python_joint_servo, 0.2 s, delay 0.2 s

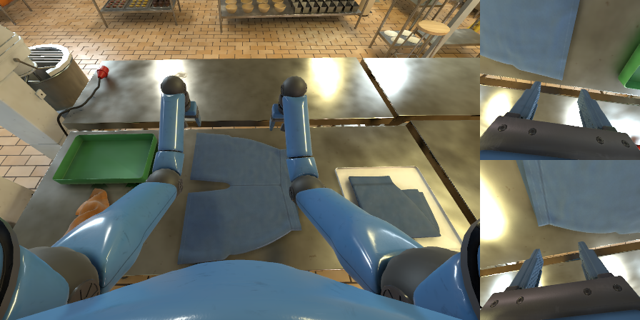R joints -5 36 84 -1 -110 5, 658 -168 206, 19 0 -98, 0 100 0, 63. L joints 0 39 76 0 -101 -1, 695 217 192, 24 0 -97, 1 100 0, 66. Torso joints 801. Base. Head 0 57. Camera 100 0 814, 54 0 -84, 0 -100 0
right.servo_j([-0.090, 0.635, 1.471, -0.022, -1.912, 0.083])
right.gripper.move(0.063)
left.servo_j([0.003, 0.685, 1.325, 0.002, -1.768, -0.013])
left.gripper.move(0.066)
torso.move(0.801)
base.move(0.000, 0.000, 0.000)
head.move(0.001, 0.999)

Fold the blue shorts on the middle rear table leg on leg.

right.servo_j([-0.053, 0.652, 1.487, -0.013, -1.916, 0.049])
right.gripper.move(0.059)
left.servo_j([-0.022, 0.863, 1.062, -0.004, -1.684, 0.011])
left.gripper.move(0.062)
head.move(0.000, 0.999)
